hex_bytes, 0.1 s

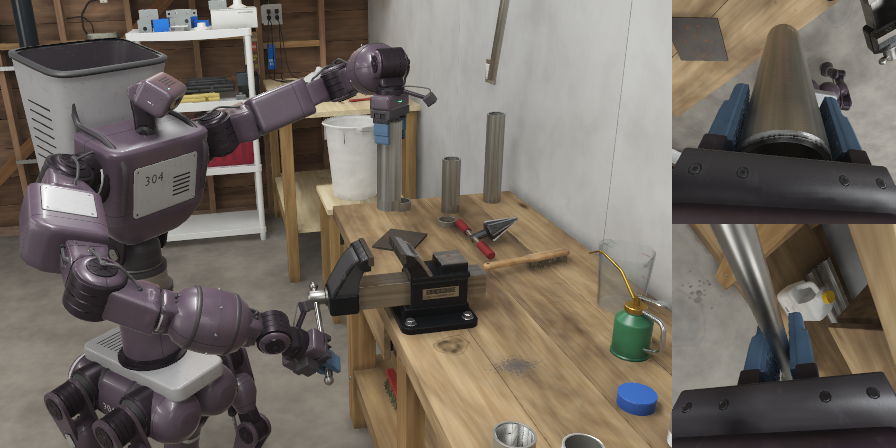R -36 786 1218, 64 68 34, 76 -60 -24, 12. L 119 378 1577, 0 100 0, -58 0 -81, 60. Camera 1613, -1 36 93, 100 3 0

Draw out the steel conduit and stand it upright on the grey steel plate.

800800800800800800FFF7776BA85780080080078E
